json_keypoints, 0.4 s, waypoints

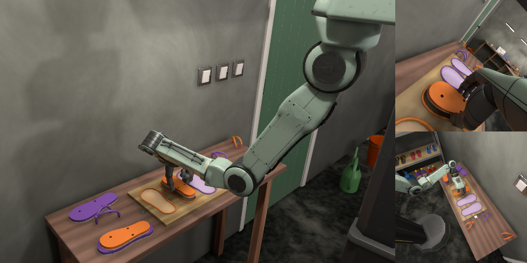R 586 -83 858, -6 -2 -100, -14 -99 3, 49, tips 20 21 149, 30 90 150, 8 88 150, -14 51 67. Camera -122 769 1616, 54 -73 -43, -79 -62 5
{"arm": {"points": [592.9, -79.8, 977.4, 590.5, -48.3, 856.6, 581.1, -116.9, 858.8], "thumb": [19.7, 20.7, 148.9], "index": [30.5, 90.3, 150.1], "middle": [8.3, 87.8, 149.6], "ring": [-13.5, 51.3, 67.3]}}

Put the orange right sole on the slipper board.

{"arm": {"points": [592.6, -81.8, 965.4, 590.7, -56.3, 845.0, 582.7, -110.3, 846.1], "thumb": [20.4, 30.2, 147.8], "index": [29.9, 85.0, 149.4], "middle": [8.1, 84.0, 148.7], "ring": [-13.5, 50.5, 67.9]}}
